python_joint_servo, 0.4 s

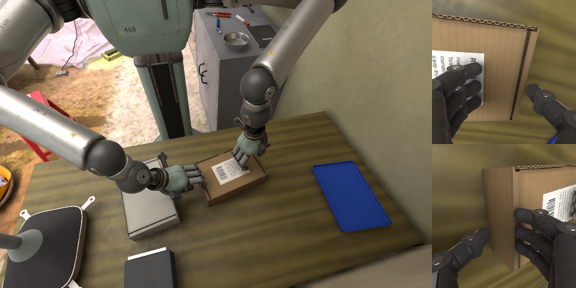R joints 87 22 -110 81 -39 24 55, 555 48 71, -12 60 -79, -17 78 61, 27, tips 0 -25 145, 23 20 146, 0 20 145, -23 20 145. L joints 106 37 -123 104 -71 3 76, 517 257 92, 1 12 -99, -22 97 12, 53, tips 0 36 145, 23 -34 147, 0 -35 147, -23 -35 147. Torso joints 737. Base. Camera 814 38 674, -54 16 -82, 25 97 2
right.servo_j([1.522, 0.377, -1.917, 1.419, -0.680, 0.420, 0.954])
right.gripper.move(0.027)
right.move_thumb(0.000, -0.025, 0.145)
right.move_index(0.023, 0.020, 0.146)
right.move_middle(0.000, 0.020, 0.145)
right.move_ring(-0.023, 0.020, 0.145)
left.servo_j([1.849, 0.651, -2.144, 1.811, -1.238, 0.057, 1.333])
left.gripper.move(0.053)
left.move_thumb(0.000, 0.036, 0.145)
left.move_index(0.023, -0.034, 0.147)
left.move_middle(0.000, -0.035, 0.147)
left.move_ring(-0.023, -0.035, 0.147)
torso.move(0.737)
base.move(0.000, 0.000, 0.000)

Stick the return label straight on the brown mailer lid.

right.servo_j([1.605, 0.499, -1.881, 1.606, -0.743, 0.399, 1.005])
right.gripper.move(0.059)
right.move_thumb(0.000, -0.039, 0.145)
right.move_index(0.023, 0.038, 0.146)
right.move_middle(0.000, 0.037, 0.146)
right.move_ring(-0.023, 0.037, 0.146)
left.servo_j([1.971, 0.766, -2.157, 1.937, -1.306, 0.092, 1.325])
left.gripper.move(0.070)
left.move_thumb(0.000, 0.045, 0.145)
left.move_index(0.023, -0.043, 0.147)
left.move_middle(0.000, -0.044, 0.147)
left.move_ring(-0.023, -0.044, 0.147)
torso.move(0.739)
